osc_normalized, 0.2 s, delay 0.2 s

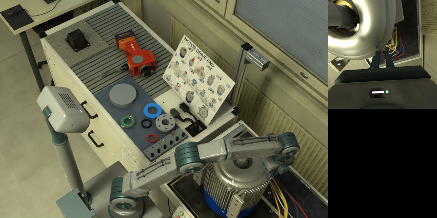R 554 -335 350, -1 0 -100, 96 -28 -1, 16. Base. Camera -273 -620 1798, 38 45 -81, 78 -63 2

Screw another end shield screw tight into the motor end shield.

[-0.002, 0.000, -0.002, -0.003, -0.001, -0.522, 1.00, 0.000, 0.000, 0.000]
